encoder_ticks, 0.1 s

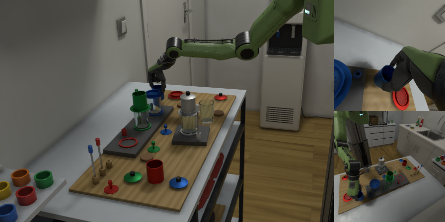R joints 25 28 69 -69 46, 576 -464 86, 0 0 -100, 62 -79 0, 31, tips 15 14 124, 15 76 126, 7 44 70, -10 40 62. Torso joints 845. Base. Camera 673 1111 709, -7 -90 -42, -99 11 -6
2328,2369,2835,1264,2566,31,15,14,124,15,76,126,7,44,70,-10,40,62,845,0,0,2048

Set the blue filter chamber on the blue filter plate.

2353,2378,2902,1167,2568,16,15,23,124,16,68,125,7,44,67,-10,40,59,845,0,0,2048
